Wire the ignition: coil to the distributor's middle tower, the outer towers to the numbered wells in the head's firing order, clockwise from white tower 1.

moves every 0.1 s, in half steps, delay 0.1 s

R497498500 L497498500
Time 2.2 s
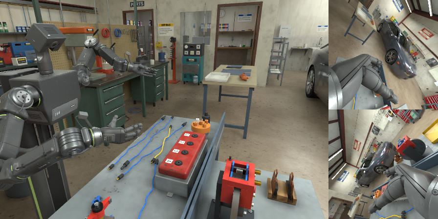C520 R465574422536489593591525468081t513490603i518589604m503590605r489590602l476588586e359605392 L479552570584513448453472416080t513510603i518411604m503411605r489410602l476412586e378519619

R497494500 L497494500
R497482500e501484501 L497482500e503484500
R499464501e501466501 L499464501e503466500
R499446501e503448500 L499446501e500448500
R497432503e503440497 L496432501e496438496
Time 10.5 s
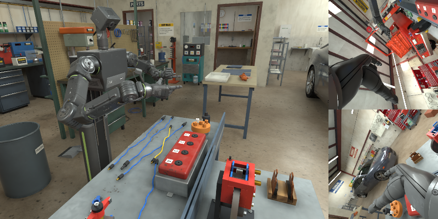C520 R506551474549489586586525455061t513489603i513589604m505537562r491534556l482533550e397582460 L521563575594497465532547582061t513511603i513411604m505463562r491467556l482467550e466571682

L501658537406442635500e422620436
L480648526430450613500e430592442
L470622514449462587500e444568454
L471584507468474559500e462544467
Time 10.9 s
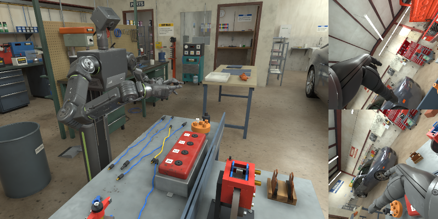C520 R506551474549489586586525455061t513489603i513589604m505537562r491534556l482533550e397582460 L524588582582554479456581539061t513511603i513411604m505463562r491467556l482467550e454592672

L481548503e480524481
L491520502492492515500e493510490
Le499504496
hold
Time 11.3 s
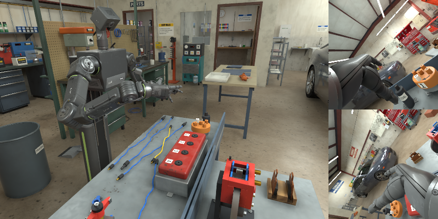C520 R506551474549489586586525455061t513489603i513589604m505537562r491534556l482533550e397582460 L520600583568570479433571521061t513511603i513411604m505463562r491467556l482467550e449597668

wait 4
L497498503
hold
hold
hold
R498514507492502500500t500502501i500494502 L496502501503500500500t500498501i500506502
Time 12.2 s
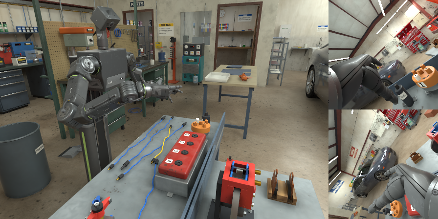C520 R506551474549489586586525455061t513489603i513589604m505537562r491534556l482533550e397582460 L520600583568571479432571520061t513511603i513411604m505463562r491467556l482467550e449598668

R499532514484504501500t500507501i500489501 L496508501506498503500t500493501i500512501
R502558526472506499500t500512501i500485501 L494514500510496505500t500488501i500515501
R503580536462508500500t500512501i500489500 L493520498514494506500t500488501i500511500
R501600543452510498500i500490500 L490526498517492506500i500510500
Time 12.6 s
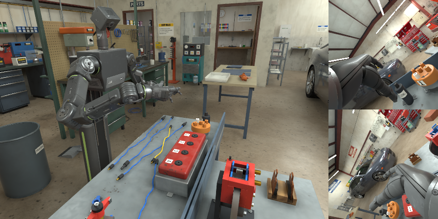C520 R507556476551495586585521451049t513495604i513577606m505537562r491534556l482533550e396583460 L519601583567572481431569522049t513505604i513424606m505463562r491467556l482467550e449598667

R498612548443512497500t500504499i500489500 L489530497519492509500t500496499i500511500
R492612548438514497500t500504499i500494500 L489534497519490509500t500496499i500504500
R488608546436514496500t500507499i500495500 L489534497521490511500t500493499i500504500e489528464
R484600542436514496500t500509500 L489536497521490511500t500491500e475534455
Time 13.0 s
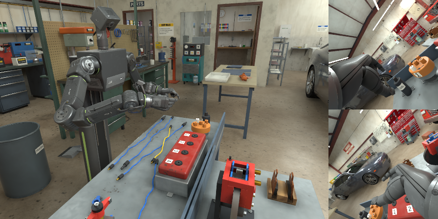C520 R507574482556520580581505442033t513505605i513565606m505537562r491534556l482533550e391586462 L518606583564576492427564525033t513495605i513435606m505463562r491467556l482467550e449601664

R478592539436514496500t500509500 L489534497521490511500t500491500e464538449
R473582533436516496500t500509499i501488498m500500499r500500499l500500499 L489534497521490511500t500490499i501513498m500500499r500500499l500500499e457538444
R469572528435518497500t500501500i500500499m499500500 L489536497521490511500t500499500i500501500m499500500r500499500e456536443
R465562521435518497500t500501500i500503500m500500501 L489536497521490511500t499500500m500500501e456532440
